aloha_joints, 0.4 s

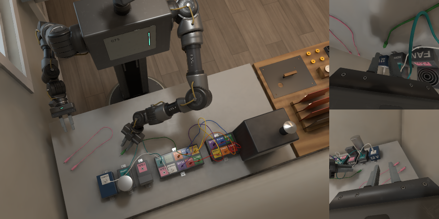R joints -52 14 27 137 -16 -14 31, 301 -400 176, 94 0 -34, 0 -100 0, 26. L joints 70 -4 -123 90 -11 -39 -77, 448 -167 65, 37 -60 -71, 84 54 -2, 26. Torso joints 845. Base. Camera 778 -96 1489, -31 13 -94, 32 95 2
[1.226, -0.062, -2.144, 1.574, -0.196, -0.675, -1.346, 0.23, -0.909, 0.252, 0.468, 2.391, -0.280, -0.249, 0.533, 0.24, 0.845, 0.000, 0.000, 0.000]

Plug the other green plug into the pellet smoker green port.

[1.210, -0.070, -2.181, 1.546, -0.144, -0.661, -1.406, 0.23, -0.909, 0.252, 0.468, 2.391, -0.280, -0.250, 0.533, 0.24, 0.845, 0.000, 0.000, 0.000]
